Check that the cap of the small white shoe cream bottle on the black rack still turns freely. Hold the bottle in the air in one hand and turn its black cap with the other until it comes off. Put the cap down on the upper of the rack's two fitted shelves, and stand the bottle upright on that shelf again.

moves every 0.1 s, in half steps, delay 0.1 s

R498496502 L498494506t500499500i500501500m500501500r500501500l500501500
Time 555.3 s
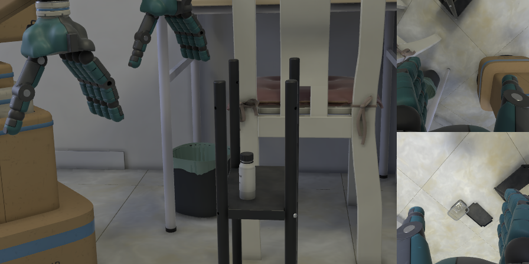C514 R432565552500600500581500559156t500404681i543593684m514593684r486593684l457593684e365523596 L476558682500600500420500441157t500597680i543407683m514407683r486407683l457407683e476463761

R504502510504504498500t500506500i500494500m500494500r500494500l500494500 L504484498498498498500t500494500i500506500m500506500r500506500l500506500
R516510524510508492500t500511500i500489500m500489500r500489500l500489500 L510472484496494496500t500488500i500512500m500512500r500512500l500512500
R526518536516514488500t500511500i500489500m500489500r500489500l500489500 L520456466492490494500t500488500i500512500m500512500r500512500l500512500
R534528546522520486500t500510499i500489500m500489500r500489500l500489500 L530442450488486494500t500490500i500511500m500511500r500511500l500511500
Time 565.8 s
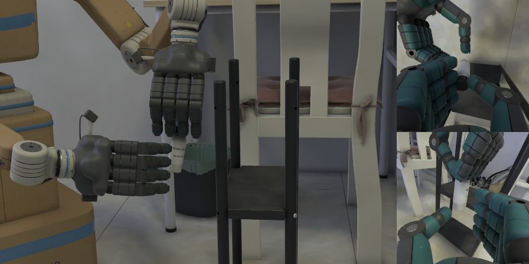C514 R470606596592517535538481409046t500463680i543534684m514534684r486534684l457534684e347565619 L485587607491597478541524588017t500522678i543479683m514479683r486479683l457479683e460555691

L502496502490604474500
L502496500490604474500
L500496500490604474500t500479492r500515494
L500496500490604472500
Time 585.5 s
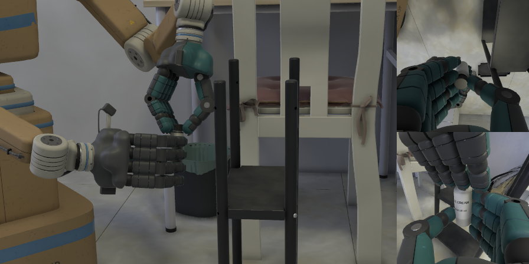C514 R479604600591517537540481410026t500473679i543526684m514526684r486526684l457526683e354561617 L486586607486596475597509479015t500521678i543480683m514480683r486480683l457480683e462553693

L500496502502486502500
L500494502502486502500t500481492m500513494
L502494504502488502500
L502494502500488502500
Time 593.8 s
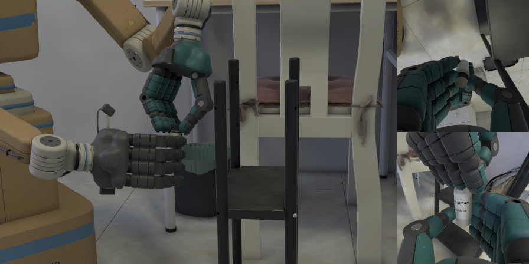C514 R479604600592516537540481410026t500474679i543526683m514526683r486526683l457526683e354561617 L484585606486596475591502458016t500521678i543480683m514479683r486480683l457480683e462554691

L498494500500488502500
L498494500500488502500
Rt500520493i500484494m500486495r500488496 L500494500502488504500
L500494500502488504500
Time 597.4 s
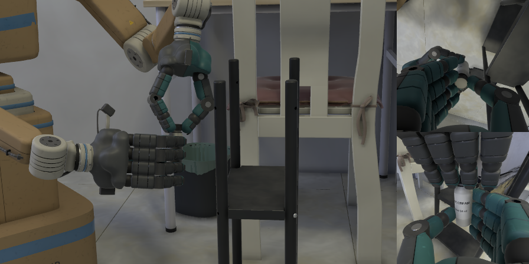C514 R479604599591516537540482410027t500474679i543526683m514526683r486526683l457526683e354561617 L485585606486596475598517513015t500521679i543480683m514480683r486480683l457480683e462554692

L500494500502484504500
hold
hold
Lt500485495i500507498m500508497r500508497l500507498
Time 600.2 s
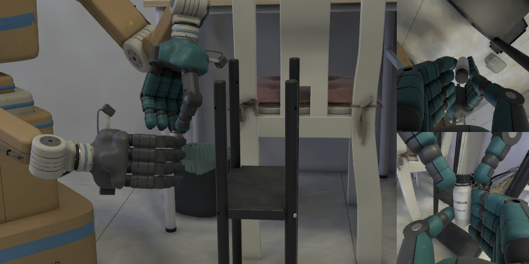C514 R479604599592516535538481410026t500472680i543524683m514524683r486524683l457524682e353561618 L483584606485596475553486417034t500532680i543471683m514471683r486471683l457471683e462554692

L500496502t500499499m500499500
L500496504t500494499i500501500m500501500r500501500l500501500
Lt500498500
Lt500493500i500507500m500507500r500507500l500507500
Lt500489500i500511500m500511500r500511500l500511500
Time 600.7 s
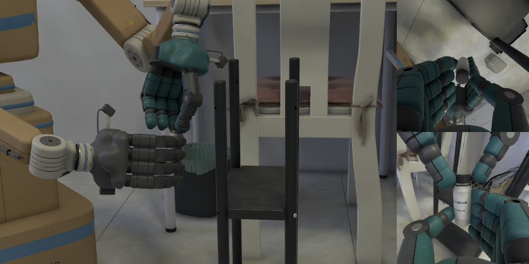C514 R479604599592516535538481410026t500472680i543524683m514524683r486524683l457524682e353561618 L483584606485596475553486417029t500528680i543473683m514473683r486473683l457473683e462554692

Lt500489500i500511500m500511500r500511500l500511500
Lt500497499i500500499m500500499r500500499l500500499
Lt500487494i500502498m500502498r500502498l500502498
Lt500477488i500507496m500507496r500507496l500507496
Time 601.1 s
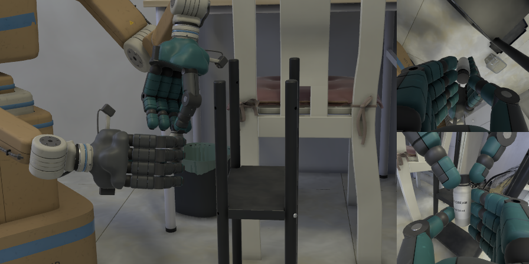C514 R479604599592516535538481409026t500472680i543524683m514524683r486524683l457524682e353561618 L483584606486596475553486417021t500524680i543477683m514477683r486477683l457477683e462554692

Lt500476488i500509496m500510496r500509496l500509496
Lt500476489i500511496m500512496r500511496l500511496
Lr500511497l500511497
Li500511497
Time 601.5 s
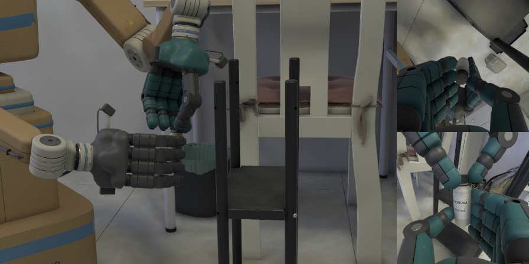C514 R479604600592516535538481410026t500472680i543524682m514524682r486524683l457524682e353561618 L483584606485596475553486417018t500521678i543478683m514478683r486478683l457478683e462554692

Rt500524491i500487495m500489496r500491498
L498496500500498500500
L498496500502486504500
L500494500504472508500
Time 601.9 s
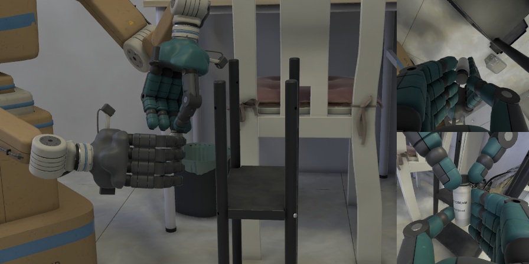C514 R479604600592516535538481410026t500472680i543524683m514524683r486524683l457524683e353561618 L483584606485596475557488419018t500521678i543478683m514478683r486478683l457478683e462554692

L500494500504468508500
L500494500504468506500
L500496500504472506500
L500494500502476506500
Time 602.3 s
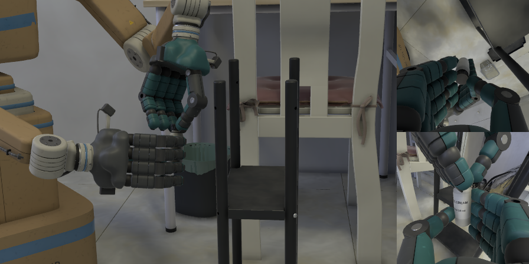C514 R479604600592517536539481410026t500473680i543525683m514525683r486525683l457525683e354561618 L484584606486596475574494433017t500521678i543478683m514478683r486478683l457478683e462554691

L500494500502480506500
L500494502502484504500
L500496502502486502500
Rt500521493i500484494m500486495r500489497 L498496502502488502500
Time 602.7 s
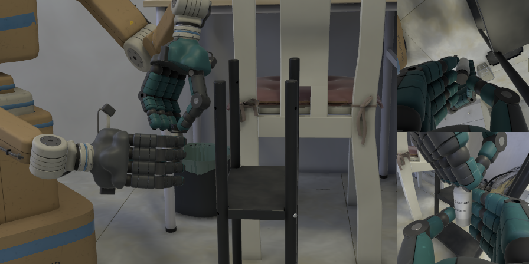C514 R479604600591517537540481410026t500473679i543526683m514526683r486526683l457526683e354561617 L484584606486596475581497442017t500521678i543478683m514478683r486478683l457478683e462553692

L498494500502488504500
L500494500500488504500
L500496502500488502500t500478491
L498496502502488502500
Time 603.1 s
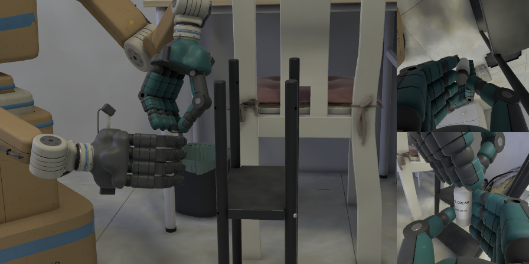C514 R479604600591517537540481410027t500474679i543526684m514526684r486526684l457526684e354561617 L484584606486596474585499448017t500521678i543478683m514478683r486478683l457478683e462553692

L498496502502488504500
L500496500502486504500
L500496502502486504500
L498494502502488502500m500513495
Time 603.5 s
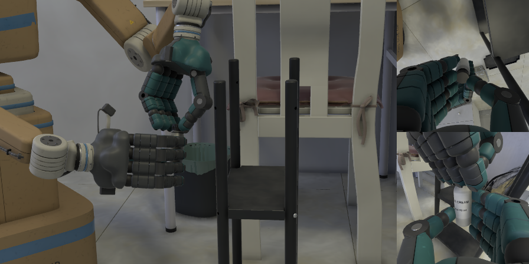C514 R479604600591517537540481410027t500474679i543526684m514526684r486526684l457526683e354561617 L484584605485596475589501454017t500521679i543478683m514478683r486478683l457478683e462553691

L500494502502488502500
L500496502502488502500
L500496502502488504500
L498496504502488504500
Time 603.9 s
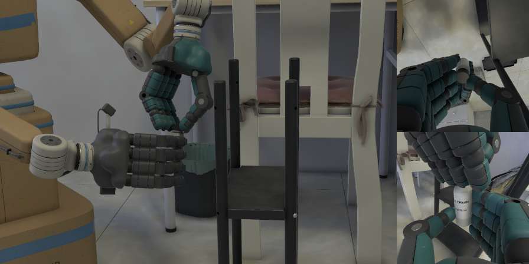C514 R479604600591517537540481410027t500474679i543526684m514526684r486526684l457526683e354561617 L484584605485596475592504460017t500521679i543478683m514478683r486479683l457479683e462553691

L498494504502490502500
L500494502502490502500
L500496502502488504500
L500496502502488504500
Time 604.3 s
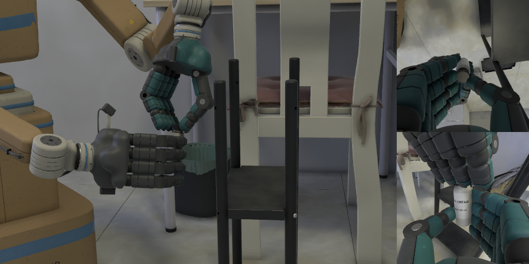C514 R479604600591517537540481410027t500473679i543526683m514526684r486526684l457526683e354561617 L484584605485596474594506466017t500521679i543479683m514479683r486479683l457479683e462553691

L498496504
hold
hold
hold
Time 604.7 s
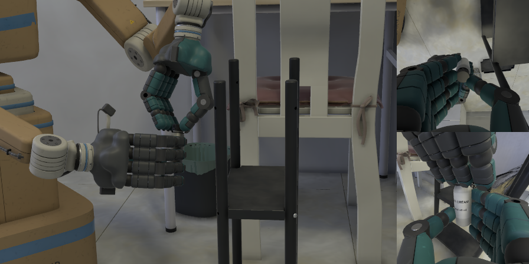C514 R479604600592517537539480410027t500473679i543526683m514526683r486526684l457526683e354561617 L484584605485596474594506468017t500521679i543479683m514479683r486479683l457479683e462553691

L498496500500500500500
hold
L498496502
hold
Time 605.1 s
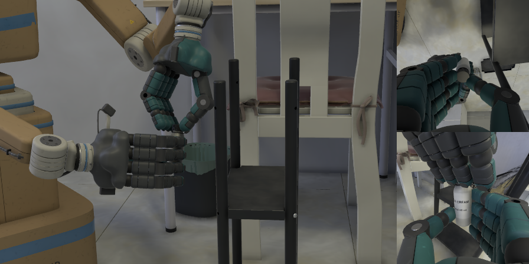C514 R479604600592517536539481410027t500473679i543526683m514526683r486526684l457526683e354561617 L484584605485595474594506467017t500521679i543479683m514479683r486479683l457479683e462553691

L498496500500500500500
hold
L498496502
hold
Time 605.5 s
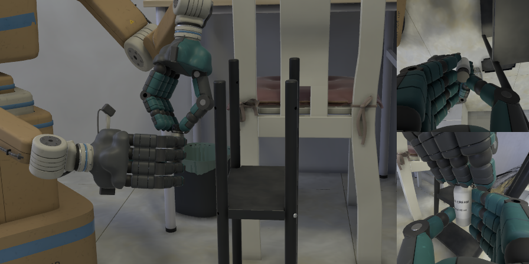C514 R479604600592517536539481410027t500473679i543526683m514526683r486526684l457526683e354561617 L484584605485595474594506466017t500521679i543479683m514479683r486479683l457479683e462553691

hold
Lt500489496i500505498m500507497r500505498l500505498
Lt500499500i500501500m500501500r500501500l500501500
Lt500501500i500499500m500499500r500499500l500499500
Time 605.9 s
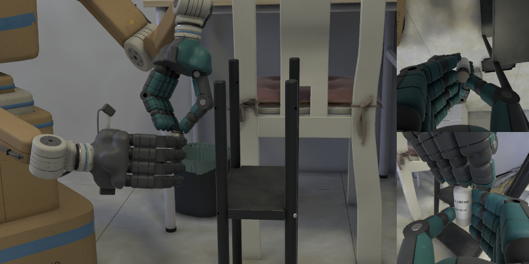C514 R479604600592517536539481410027t500473680i543525683m514525683r486526683l457525683e354561617 L484584605485595474594506466019t500522679i543478683m514478683r486478683l457478683e462553691

Lt500501500i500498500m500498500r500498500l500498500
Lt500502500i500497500m500497500r500497500l500497500
Lt500502500i500497500m500497500r500497500l500497500
Lt500507500i500495500m500494500r500495500l500495500
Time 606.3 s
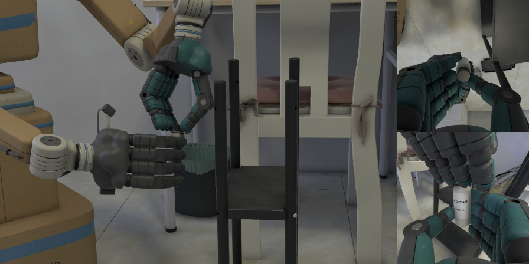C514 R479604599592517536538480410026t500472680i543524683m514524683r486524683l457524683e354561618 L484584605485595474594506466023t500524679i543476683m514476683r486476683l457476683e462553691

Lt500509500
Lt500510501i500497500r500497500l500497500
Lt500505501i500498500r500498500l500498500
L498494500498516494500t500502501
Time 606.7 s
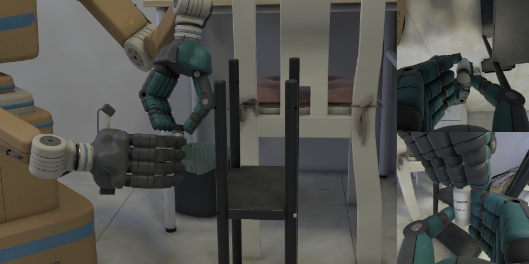C514 R479604599592517535538481410026t500472680i543524683m514524683r486524683l457524683e353561618 L484584605485595475594506467036t500532680i543471683m514471683r486471683l457471683e462553691

L500494502492554484500
L500494504486582476500
L498496504484592474500
L498498504488572480500
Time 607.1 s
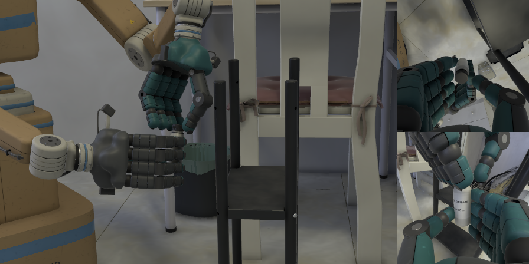C514 R479604599592516535538481410026t500472680i543524683m514524683r486524683l457524683e353561618 L484584606485595474558487420037t500533680i543471683m514471683r486471683l457471683e462553692

L502500508494534490500
L502500510
L500498506
hold
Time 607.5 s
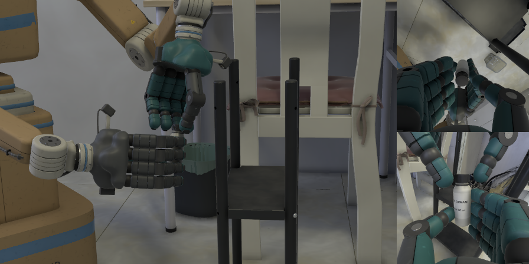C514 R479604599592516535538481410026t500472680i543524683m514524683r486524683l457524683e353561618 L485584607486595474551484415037t500533680i543471683m514471683r486471683l457471683e463553694

hold
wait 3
L498498502
hold
hold
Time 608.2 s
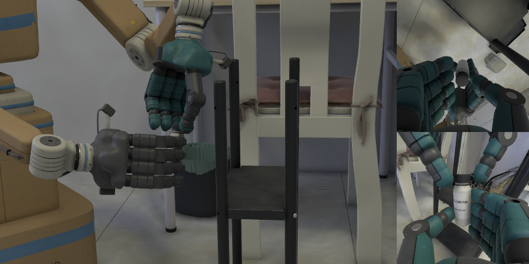C514 R479604599592516535538481410026t500472680i543524683m514524683r486524683l457524683e353561618 L485585607486595474551484415037t500533680i543471683m514471683r486471683l457471683e463553694

hold
L500494498t500498500
Lt500494499i500502500m500502500r500502500l500502500
L500496498t500495500i500504500m500504500r500504500l500504500
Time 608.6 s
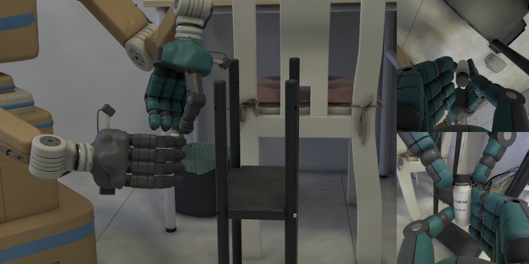C514 R479604599592516535538481410026t500472680i543524683m514524683r486524683l457524683e353561618 L485584607486595474551484415035t500532680i543471683m514471683r486471683l457471683e463553694

Lt500491500i500510500m500510500r500510500l500510500
Lt500489500i500511500m500511500r500511500l500511500
Lt500489500i500511500m500511500r500511500l500511500
Lt500493497i500501499m500501499r500501499l500501499
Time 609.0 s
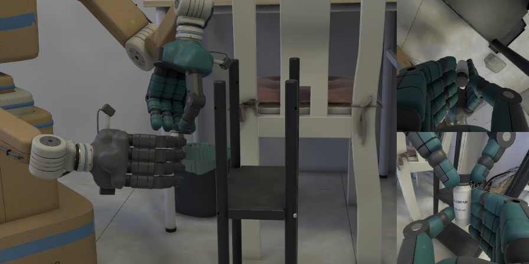C514 R479604599592516535538481409026t500472680i543524683m514524683r486524683l457524683e353561618 L485585607486595474551484415018t500524681i543480684m514480684r486480684l457480684e463553694

Lt500486493i500502497m500502497r500502497l500502497
Lt500481490i500505496m500505496r500505496l500505496
Lt500485494i500505498m500506498r500505498l500505498
Lt500485494i500508498m500509498r500509498l500508498
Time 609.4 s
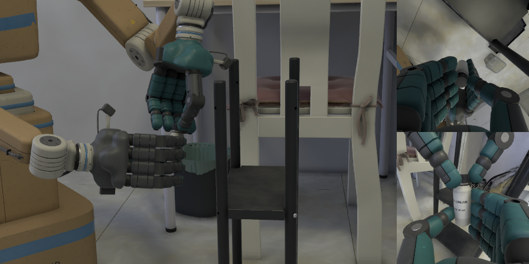C514 R479604600592516535538481410026t500472680i543524683m514524683r486524683l457524683e353561618 L485585607486595474551484416016t500521678i543479682m514479682r486479682l457479682e463553693

hold
hold
hold
L498494500502484504500
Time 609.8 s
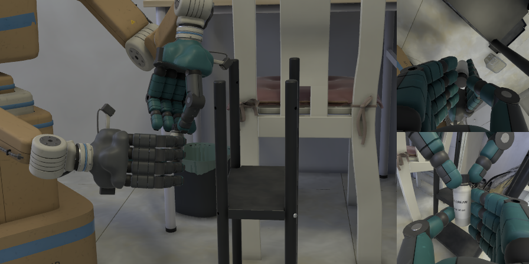C514 R479604600592516535538481410026t500472680i543524683m514524683r486524683l457524683e353561618 L485585607486595474551485415016t500521679i543479683m514479683r486479683l457479683e463553693

L498494498506470508500
L498494496506464510500t500483493m500509497r500509497
L498492496504462510500
L498492496504464510500t500481492i500509497m500510496r500510496l500509497
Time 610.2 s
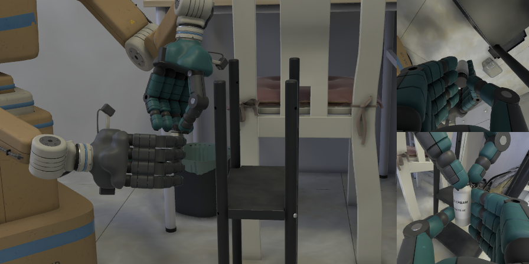C514 R479604599592516536539481410027t500472680i543525683m514525683r486525683l457524683e354561618 L485585606485596474571492430016t500521679i543479683m514479683r486479683l457479683e463553693

L498492496504468508500t500479491i500510497m500511496r500511496l500510497
L496492496504472508500t500477490i500511496m500512496r500512496l500511496
L496492494502476506500
L498492494500482504500
